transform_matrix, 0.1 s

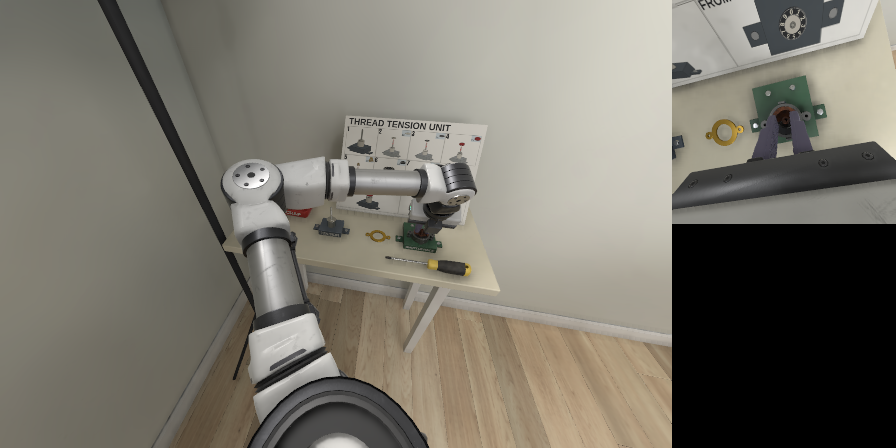R 723 -234 57, 41 -8 -91, -19 -98 0, 18. Base. Head 1 42. Camera 253 2 496, 74 2 -67, 2 -100 0
matrix: 0.890 -0.191 0.414 0.723 -0.175 -0.982 -0.078 -0.234 0.421 -0.003 -0.907 0.057; gripper: 0.018
base: 0.000 0.000 0.000
head: 0.020 0.737

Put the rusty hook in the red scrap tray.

matrix: 0.890 -0.192 0.414 0.722 -0.175 -0.981 -0.079 -0.234 0.421 -0.002 -0.907 0.054
